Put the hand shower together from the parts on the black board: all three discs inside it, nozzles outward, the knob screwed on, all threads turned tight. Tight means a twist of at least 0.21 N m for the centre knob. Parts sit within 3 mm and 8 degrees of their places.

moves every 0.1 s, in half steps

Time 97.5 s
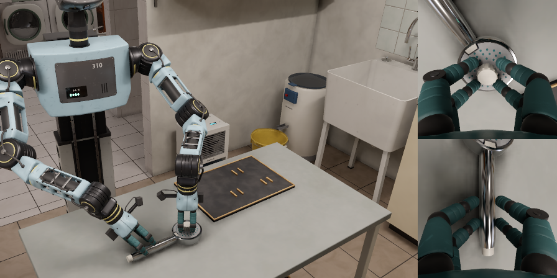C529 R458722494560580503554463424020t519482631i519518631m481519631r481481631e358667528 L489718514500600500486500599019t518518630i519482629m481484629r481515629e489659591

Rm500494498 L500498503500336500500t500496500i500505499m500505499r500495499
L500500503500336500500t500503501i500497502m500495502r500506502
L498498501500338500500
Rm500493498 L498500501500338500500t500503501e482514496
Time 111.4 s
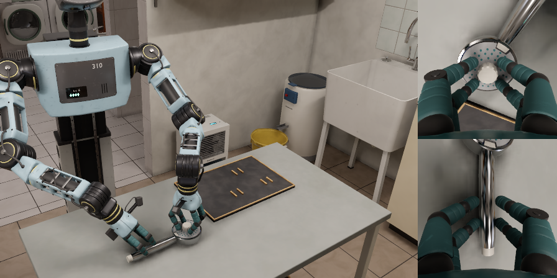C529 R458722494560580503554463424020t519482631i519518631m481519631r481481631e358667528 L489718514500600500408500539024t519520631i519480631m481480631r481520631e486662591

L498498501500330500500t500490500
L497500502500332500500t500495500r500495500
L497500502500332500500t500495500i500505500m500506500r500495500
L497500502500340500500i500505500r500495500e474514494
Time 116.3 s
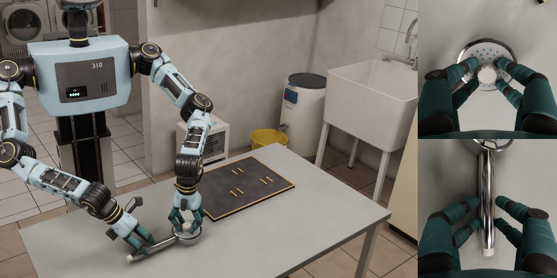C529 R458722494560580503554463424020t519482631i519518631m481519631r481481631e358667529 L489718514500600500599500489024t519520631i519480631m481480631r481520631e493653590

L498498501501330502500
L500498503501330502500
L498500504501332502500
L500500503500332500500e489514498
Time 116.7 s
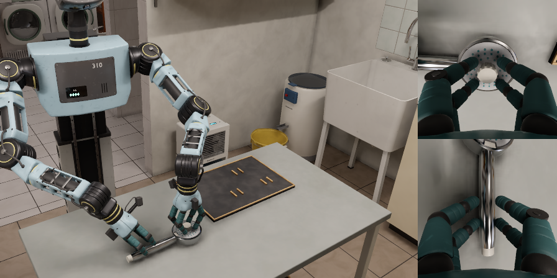C529 R458722494560580503554463424020t519482631i519518631m481519631r481481631e358667529 L489718514500600500579500561024t519520631i519480631m481480631r481520631e491656591

L500500503500332500500
L498498501500330500500
L498498501500330500500
L498498501500330500500
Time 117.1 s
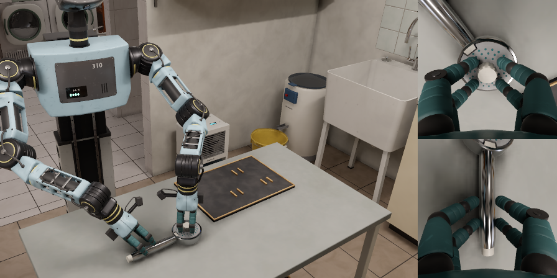C529 R458722494560580503554463424020t519482631i519518631m481519631r481481631e358667528 L489718514500600500493500600024t519520631i519480631m481480631r481520631e489658591

L498498501500332500500
L498498501500332500500e484514499
L497500502500332500500
L500500503499330498500
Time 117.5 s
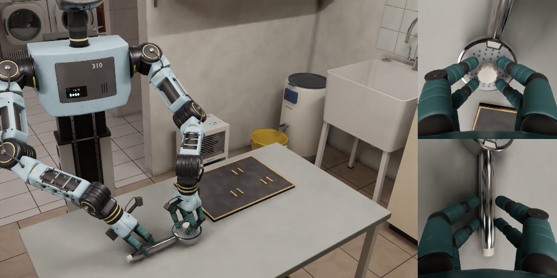C529 R458722494560580503554463424020t519482631i519518631m481519631r481481631e358667528 L489718514499600500419499558024t519520631i519480631m481480631r481520631e487661591

L500500503500330500500
L500498503500330500500t500494500i500505500m500505500r500495500
L498498501500332500500
L498498501500332500500t500494500i500505500m500505500r500495500
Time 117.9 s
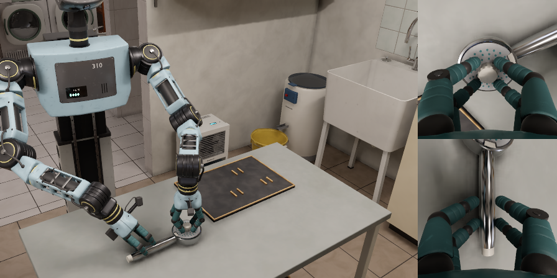C529 R458722494560580503554463424020t519482631i519518631m481519631r481481631e358667528 L489718514499600500401499485017t519516631i519483631m481483631r481517631e484664591

L497500502500332500500t500495500i500505500m500505500r500495500e476514495
L497500502500338500500t500499500i500502500m500503500r500498500
L498500504502380499500t500494498i500508497m500508497r500492497
Rr500508498 L500500503502434499500t500499500i500502500m500502500r500498500
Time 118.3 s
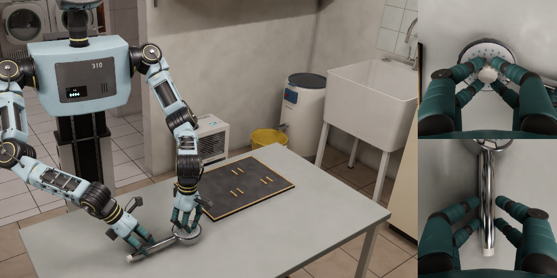C529 R458722494560580503554463424020t519482631i519518631m481519631r481481631e358667529 L489719514499600500448500414006t519511631i519489630m481489630r481511630e480666591

L498498501500514497500t500496499i500504499m500504499r500496499
L498498501499582498500t500494498i500508497m500508497r500493497
L498498501499630498500
L498498501500654500500t500497499i500505498m500505498r500495498
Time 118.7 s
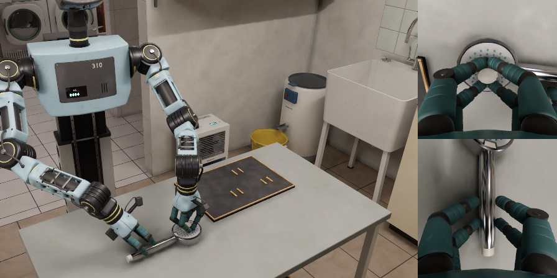C529 R458722494560580503554463424020t519482631i519518631m481519631r481481631e358667529 L489719514500600500428500431000t519508630i519491630m481492630r481509629e481666591

Rm500492497 L500498503500662500500m500503499r500497499
L500498503500666500500t499499500i500502499m500502500r500499500
L498498501500666500500t499500500i500501500m500501500e526476499
L500498503500666500500m500499500r500500501
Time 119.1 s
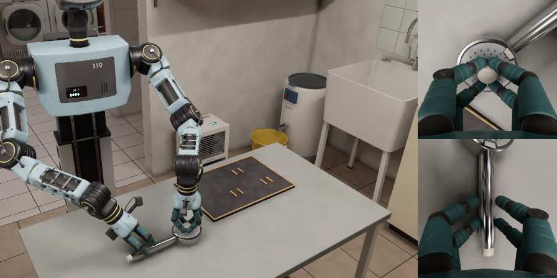C529 R458722494560580503554463424020t519482631i519518631m481519631r481481631e358667529 L489719514501600500402500519002t519508630i519491630m481491630r481509630e484663591

L500498503500666500500i500501500r500501501
L500498503500666500500t500501500i500501500
L500498503500666500500i500499500m500499500
Rm500492498 L500498503500666500500r500501500
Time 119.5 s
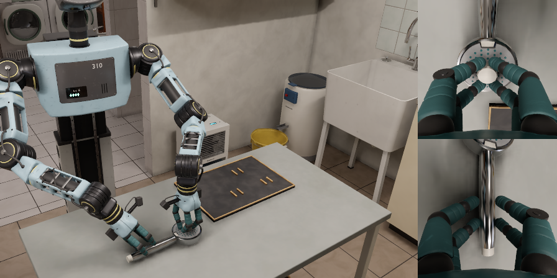C529 R458722494560580503554463424020t519482631i519518631m481519631r481481631e358667528 L489719514500600500450501587003t519509630i519490630m481490630r481510630e488660591

L498498501500666500500
L498498501502666499500m500499501
L498500501502666499500r500501500
L498498501502668499500i500501500e510476493
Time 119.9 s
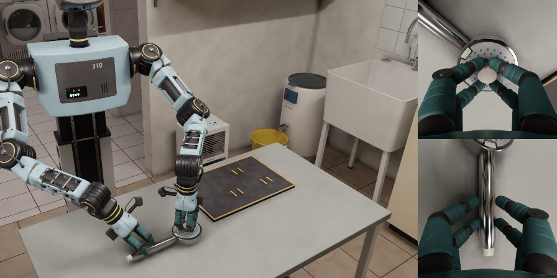C529 R458722494560580503554463424020t519482631i519518631m481519631r481482631e358667528 L489719514500600500533500594003t519509630i519490630m481490630r481511630e490658591

L498500504500668500500
L500498503500660500500m500499500
L498500504500618500500t499504501i500496501m500495501r500504501
L498498501500572500500t499512501i500489501m500488501r500510501
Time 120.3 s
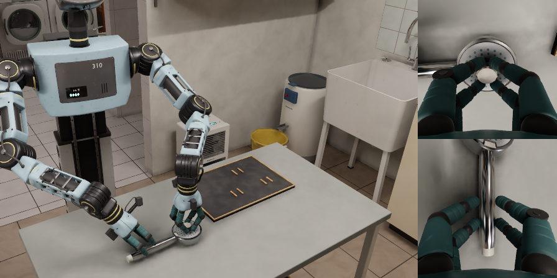C529 R458722494560580503554463424020t519482631i519518631m481519631r481482631e358667528 L489719514500600500589500545007t519511631i519488631m481489631r481513631e492655591

Lt500516501i500485501m500484501r500514501
L498498501t500513500i500487500m500487500r500512500
hold
hold
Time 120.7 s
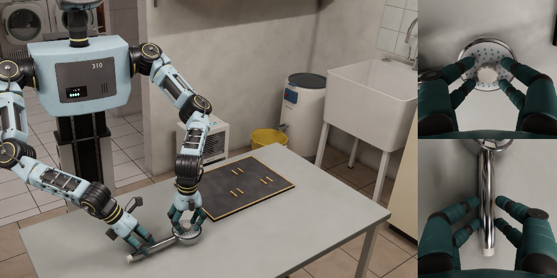C529 R458722494560580503554463424020t519482631i519518631m481519631r481482631e358667528 L489719514500600500593500537036t519526631i519474631m481474631r481526631e492655591

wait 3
L501498494
L505498486
L508498480
L509498479
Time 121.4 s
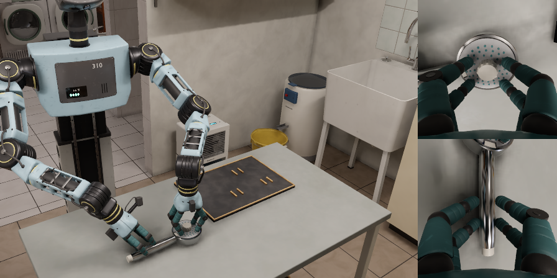C529 R458722494560580503554463424020t519482631i519518631m481519631r481482631e358667528 L489719513500600500593500537037t519527631i519473631m481473631r481526631e491654589

L507498483
hold
L500498497
Lt500494500i500506500m500506500r500494500
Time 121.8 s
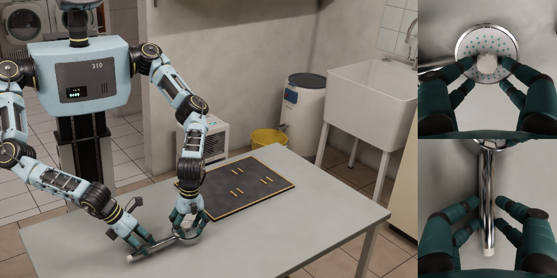C529 R458722494560580503554463424020t519482631i519518631m481519631r481482631e358667528 L490719510500600500593500537037t519527631i519473631m481473631r481526631e489653586

Lt500495499i500505499m500504499r500496499
Lt500487496i500519494m500519494r500481494
Rm500491498 Lt500495500i500505500m500505500r500495500
Lt500502501i500498501m500502501r500498501
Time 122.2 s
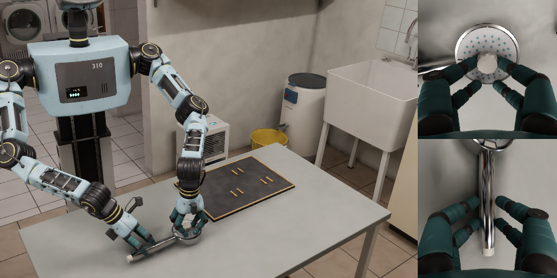C529 R458722494560580503554463424020t519482631i519518631m481519631r481482631e358667528 L490719510500600500593500537024t519520630i519480630m481484629r481516629e489653586

Lm500500503r500501503
Lt500494498i500509497m500506498r500494498
Rr500507497 Lt500482493i500527489m500523489r500477489
Lt500472487i500540477m500535477r500465477
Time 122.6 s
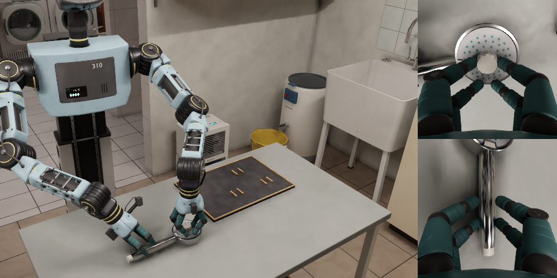C529 R458722494560580503554463424020t519482631i519518631m481519631r481481631e358667528 L490719510500600500593500537024t519520630i519480631m481487630r481513630e489653586

Lt500472485i500542473m500531477r500469477
Lt500472486i500541474m500527481r500473481
Rm500492497 L496496501500510500500t500473487i500540475m500526482r500474482
L496496501500522500500t500474487m500525482
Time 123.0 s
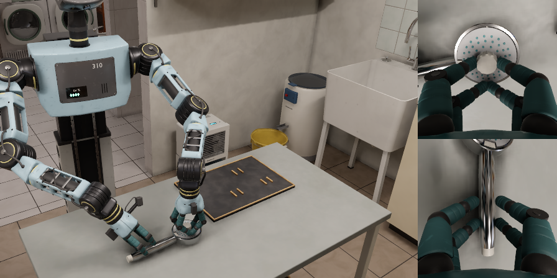C529 R458722494560580503554463424020t519482631i519518631m481518631r481481631e358667528 L490719510500600500593500536021t518518630i519481631m481495626r481505626e489653587

Rr500508498 L493496500500530500500m500525483r500475483
L493498500500536500500
L493498500500538500500t500475488i500539476m500524483
L493498500500538500500
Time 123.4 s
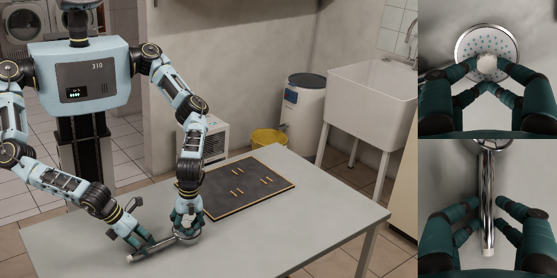C529 R458722494560580503554463424020t519482631i519518631m481518631r481481631e358667528 L490719510500600500598500520021t519518630i519481630m481495626r481505626e489653586

L491496501500538500500i500539477m500524484r500476484
L491496501500538500500
Rr500508498 L491496501500538500500i500538477
L492496503500538500500t500475489
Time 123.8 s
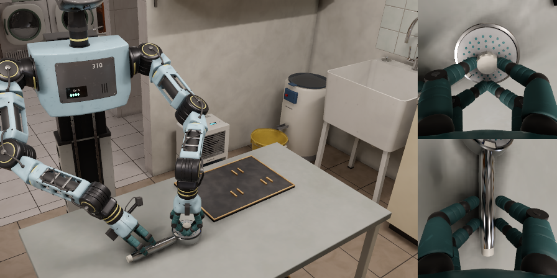C529 R458722494560580503554463424020t519482631i519518631m481518631r481481631e358667528 L489719510500600500600500500021t519518630i519481631m481495626r481505626e489653586

L492496503500538500500
L492496503500538500500
L492496503500538497500t499476489i500537478m500523485r500477485
L492496503500538497500
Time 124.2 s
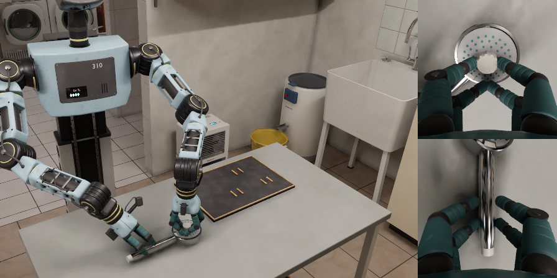C529 R458722494560580503554463424020t519482631i519518631m481518631r481481631e358667528 L488719510500600500598500481021t519518630i519481631m481495626r481505626e489652586

L491496504500538500500
L492498506500538500500i500536479m500522485r500478485
L492498506500540500500
Rm500493498 L492498506500540500500
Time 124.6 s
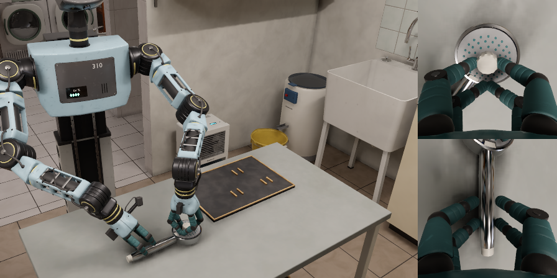C529 R458722494560580503554463424020t519482631i519518631m481518631r481481631e358667528 L487719510500600500593500462021t519518630i519481630m481495626r481505626e489652586

Rr500509498 L492496506500540500500t500477490m500522486r500478486
L492496506500538500500
L494496505500532500500e502490496
L495498504500524500500
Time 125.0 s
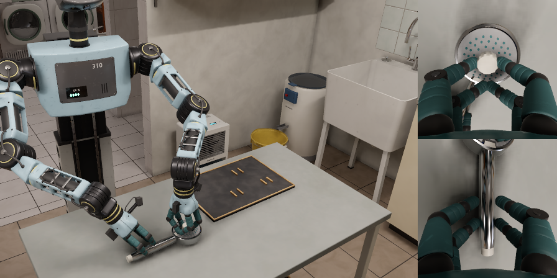C529 R458722494559580503554463424020t519482631i519518631m481518631r481481631e358667528 L486719510500600500585500447021t520518630i519481630m481495627r481505627e490652587

L495498504500518500500
R498500501499500498500 L496498505502516499500
L496496505500514500500
Rr500509497 L495496504500514500500i501536480m500521486r500479486
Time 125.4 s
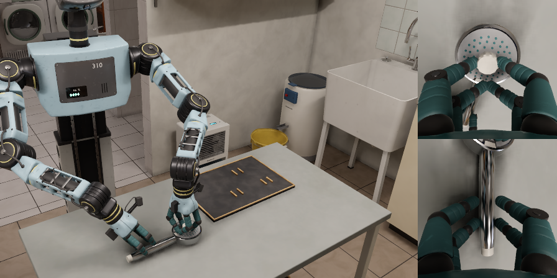C529 R458722494560580503554463424020t519482631i519518631m481518631r481481631e358667529 L486719511500600500579500438021t520518630i519481630m481495627r481505627e490651587

L495498504500514500500i501535480
L495498504500514500500i501536480
L495498504500516500500i501535480
L495498504500516500500
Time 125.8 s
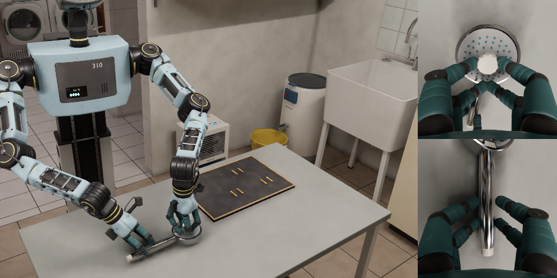C529 R458722494560580503554462425020t519482631i519518631m481518631r481481631e358667529 L486719511500600500575500434021t520518630i519481630m481495627r481505627e491651587

Rm500494498 L495498504500516500500t498477490i501535480
L495498504500514500500i501535480
L495498504500514500500i502535480
L495498504500514500500i502535480
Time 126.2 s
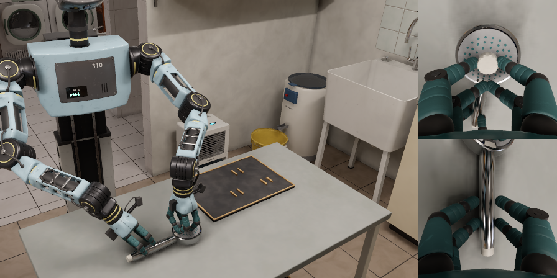C529 R458722494560580503554462425020t519482631i519518631m481518631r481481631e358667529 L486719511500600500570500429021t520519630i519481630m481495627r481505627e491651587

R498498501m500494499 L498498501500500500500i502535480
Rr500510497 Li502535480
Li502535480
Li502535480
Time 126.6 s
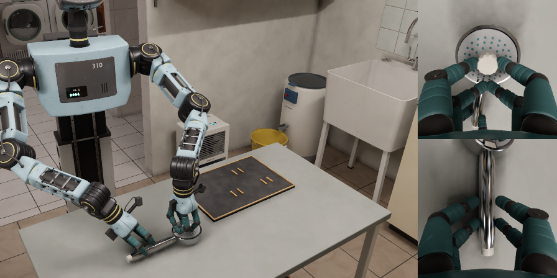C529 R458722494560580503554462424020t519482631i519518631m481519631r481481631e358667529 L486719511500600500570500429021t519518630i519481630m481495627r481505627e491651587

L497498502i502535480
Rt500498500i500502500m500496499r500508497 Lt499479491i502532483m500519488r500481488
Rt500490500i500510500m500505499r500499498 Lt500490497i501516494m500509495r500491495
R498494501m500506499r500497498 Lt500501500i500499500m500499500r500501500
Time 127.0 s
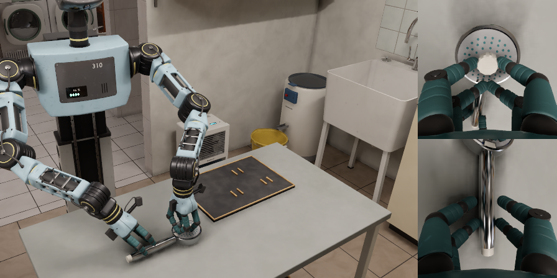C529 R458722494560580503554462424031t519476631i519523632m481520631r481480630e358667529 L486719511500600499571500429022t520519630i519481631m481494627r481505627e491651587

Rm500507499r500496498 Lt500503500i500497500m500497500r500503500
Rm500506500r500496499 Lt500504500i500496500m500496500r500504500
Rr500495500 Lt499509500i500491500m500486502r500515502
Rm500503501r500495502 Lt499509500i500493500m500484503r500517503
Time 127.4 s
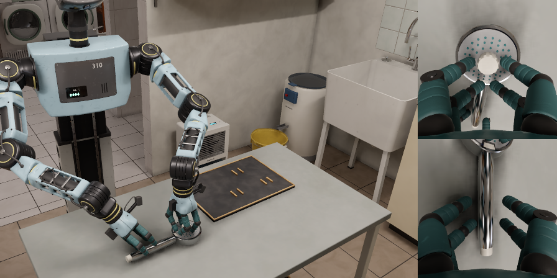C529 R458721494560580503554462425040t519472631i519528631m481527631r481475629e358667528 L485719511500600500570500429036t519526630i519474631m481486628r481514628e491651587

Lt499504500i500496500m500485503r500515503
Lm500490502r500510502
hold
R497488502 L500484503t500499501m500497501r500503501
